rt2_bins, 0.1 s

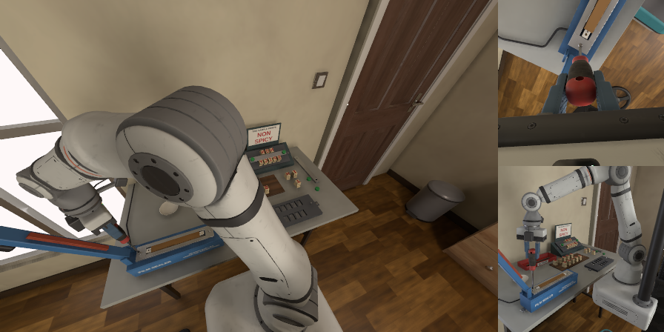R 351 419 261, 1 1 -100, -83 -56 -1, 31. Base. Camera 2 123 724, 70 -24 -67, -33 -94 0

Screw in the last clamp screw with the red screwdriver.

0 128 128 128 128 128 174 255 128 128 128
